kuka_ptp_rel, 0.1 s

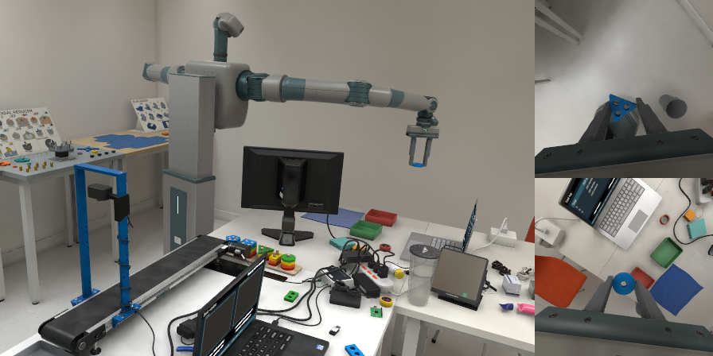R joints 99 76 -109 51 -82 83 -67, 496 -830 315, 0 0 -100, -65 76 0, 50. L joints 106 84 -119 128 -96 78 -70, 412 448 280, -1 -1 -100, 91 -41 -1, 57. Torso joints 830. Base. Camera -1401 -1539 732, 74 62 -26, 65 -76 5

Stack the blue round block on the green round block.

R: PTP_REL {A1 -0.33, A2 -0.46, A3 -0.05, A4 -0.73, A5 0.29, A6 -0.09, A7 -0.30}
R: GRIP(40.1)
L: PTP_REL {A1 -0.10, A2 -0.37, A3 -0.04, A4 -0.31, A5 0.10, A6 -0.12, A7 0.03}
L: GRIP(46.9)
SET_base({forward -21.0, left 14.7, turn_left -0.49})
